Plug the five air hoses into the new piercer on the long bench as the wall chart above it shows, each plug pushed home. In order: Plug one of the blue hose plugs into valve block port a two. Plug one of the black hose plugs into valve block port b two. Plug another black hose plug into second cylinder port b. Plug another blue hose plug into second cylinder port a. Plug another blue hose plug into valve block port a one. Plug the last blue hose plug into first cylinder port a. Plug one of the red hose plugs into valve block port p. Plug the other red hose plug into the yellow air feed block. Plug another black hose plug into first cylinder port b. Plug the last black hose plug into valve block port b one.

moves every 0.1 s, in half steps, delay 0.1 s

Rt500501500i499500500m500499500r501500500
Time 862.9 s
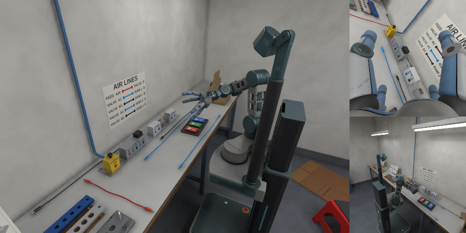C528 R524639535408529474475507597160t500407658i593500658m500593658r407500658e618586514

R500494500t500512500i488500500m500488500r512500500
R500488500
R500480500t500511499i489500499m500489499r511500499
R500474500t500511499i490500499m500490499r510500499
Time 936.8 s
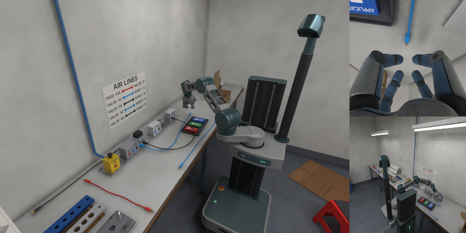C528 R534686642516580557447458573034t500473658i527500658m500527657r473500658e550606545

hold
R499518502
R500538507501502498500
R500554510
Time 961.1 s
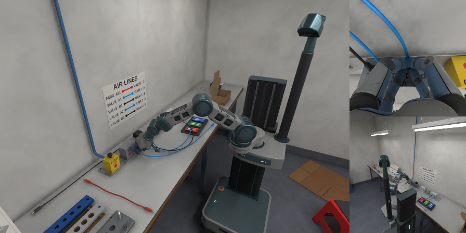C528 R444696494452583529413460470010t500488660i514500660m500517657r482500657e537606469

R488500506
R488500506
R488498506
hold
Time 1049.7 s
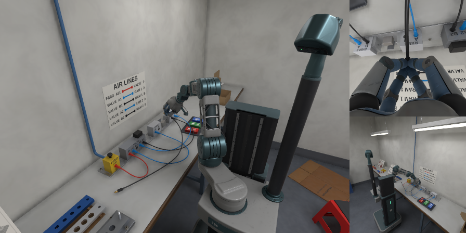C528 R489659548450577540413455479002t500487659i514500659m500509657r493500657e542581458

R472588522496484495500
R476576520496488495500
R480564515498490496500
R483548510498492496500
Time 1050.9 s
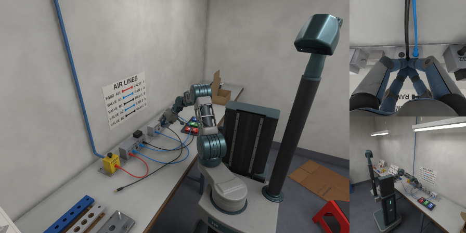C528 R481683554449581530415458469002t500487659i514500659m500509657r493500657e536595477

Rm500509501r491500501
hold
Rr491500501
Rr495500500
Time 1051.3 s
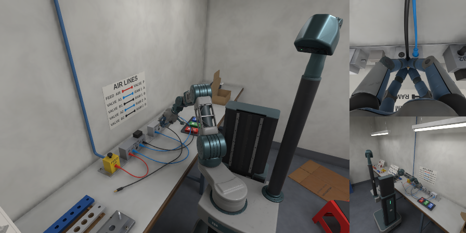C528 R481683554449581530415458469009t500487659i514500659m500515657r486500658e536595477

Rm500502500
hold
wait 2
R502520511500498500500
R504542522
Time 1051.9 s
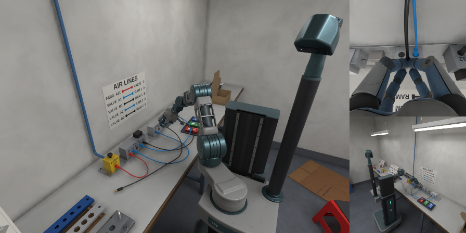C528 R481684554449581530415458468011t500487659i514500659m500518658r483500658e536596479

R505556528501498498500
R500554527
R491540523
R486524520500500500500
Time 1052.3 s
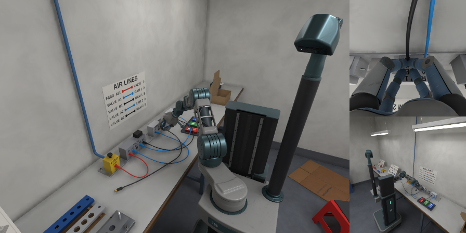C528 R481694559449581529415459467011t500487659i514500659m500518658r483500658e535602484

R485510511
R485502507
R487498505
R488500506
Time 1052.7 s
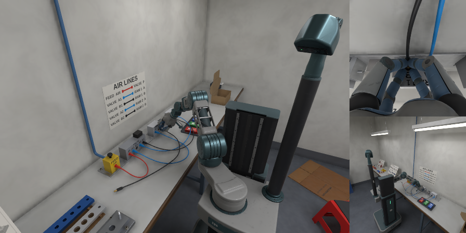C528 R478697562449581529415459467011t500487659i514500659m500518658r483500658e533607487

R488500506
R485498507
hold
hold
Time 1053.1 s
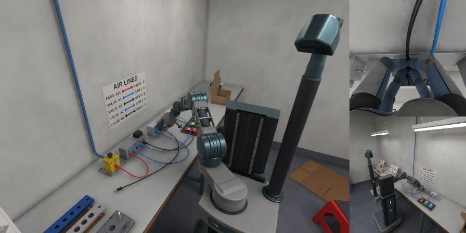C528 R477697563450581529415459467011t500487659i514500659m500518658r483500658e532608487

hold
Rm500494500r506500500
Rm500491500r508500500
hold
hold
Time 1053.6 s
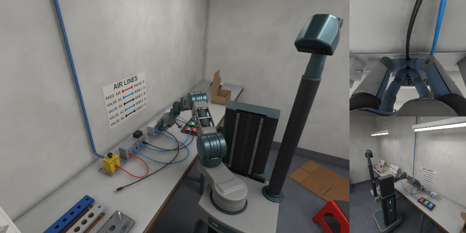C528 R477697563450581529415459467007t500487659i514500659m500514658r487500658e532608487

Rm500498499
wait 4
R487498505
R479496509
R472494512
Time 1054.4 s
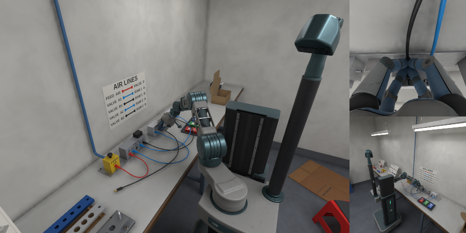C528 R477697563450582529415459468005t500487659i514500659m500512658r488500659e532609488

R465494515
R462494515
R462496515505498503500
Rm500498499
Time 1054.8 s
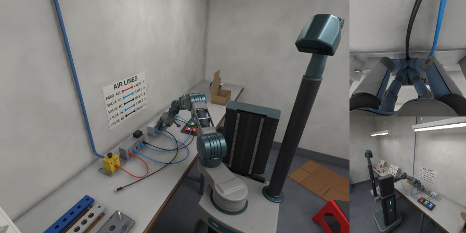C528 R475696564451583528414460469004t500488659i514500659m500511658r488500659e531610488

Rm500496499
Rm500495499
Rm500497499
Rm500498499
R477496508m500499499
R489498502
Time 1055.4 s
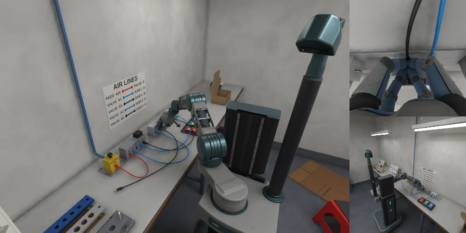C528 R475696564451583527414460469004t500487659i514500659m500510658r488500659e530611488

R498500496
R505500493
R506500495
hold
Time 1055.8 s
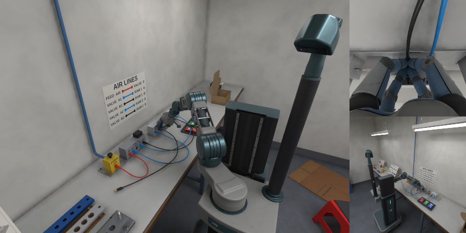C528 R475696564449581529415459466005t500487659i514500659m500511658r488500659e531609487

hold
R503500500t500521488i469500479m500499499r501500499
R500500500t500499500i499500500m500500501r501500500
Rt500498500i502500500m500502500r498500500
R503500500t500496500i504500500m500504500r496500500
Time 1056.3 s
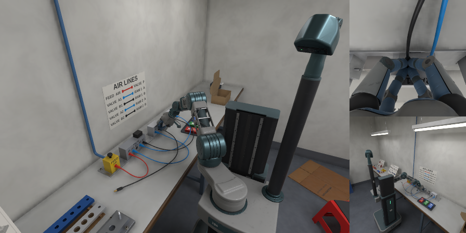C528 R475696564449581529415459466006t500487660i515500659m500512659r488500659e532609487

R508500496t500491498i508500498m500510499r491500499
R515496493t500485498i515500498m500518499r484500499
R519484491t500487497i514500497m500512499r489500499
R521474488500496500500t500496499i504500499m500506499
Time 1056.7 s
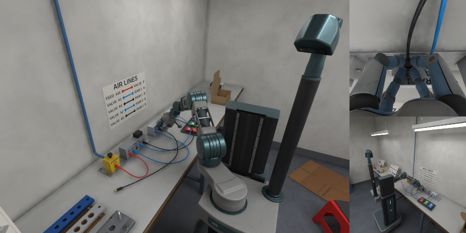C528 R477696563449581529415459467025t500477658i523500658m500521658r479500658e532608487

R517464480500492500500i498500500r499500500
R512460472500488500500t500503501
R498464454500484500500
R485474438498480499500t500501500
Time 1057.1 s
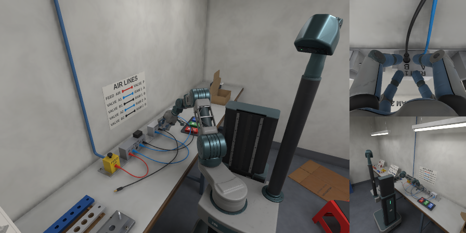C528 R480689559448581527417459462035t500472657i528500657m500527657r473500658e536602484

R469484422498476499500
R463490413500474500500
R461492406500474500500
R460494403497476500500
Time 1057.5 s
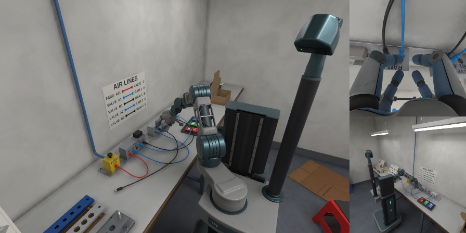C528 R475685543444581518424459449034t500474657i527500658m500527657r474500658e534595477

R457494401498476499500
R459496402498474499500
R460496401498474499500
R462498402498474499500
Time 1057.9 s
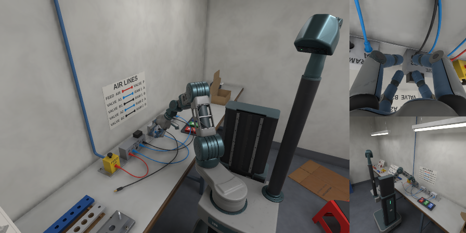C528 R466684522442581508434459437034t500474657i527500658m500527657r474500658e531589468

R460496401500474500500
R460498401500474500500
R463498400498474499500
R463500400498474499500
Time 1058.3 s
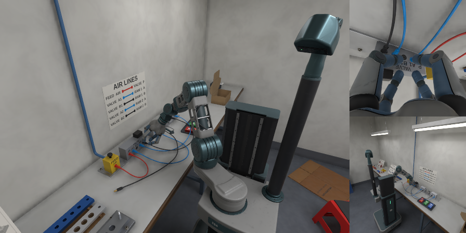C528 R458683501442581497447459425034t500474657i527500658m500527657r474500658e526585460

R463500400500474500500
R466502400500476500500
R467502398498474499500
R466502400498474499500e480494473
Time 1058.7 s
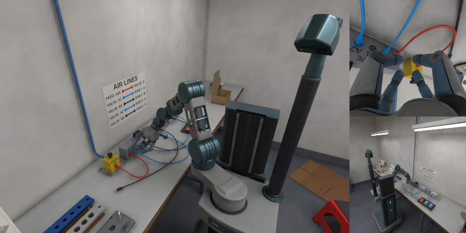C528 R450683480443581487461460417034t500474657i527500658m500527657r474500658e522582452

R466504400498474499500
R467504401500474500500
R469504402500474500500
R470504408500476500500
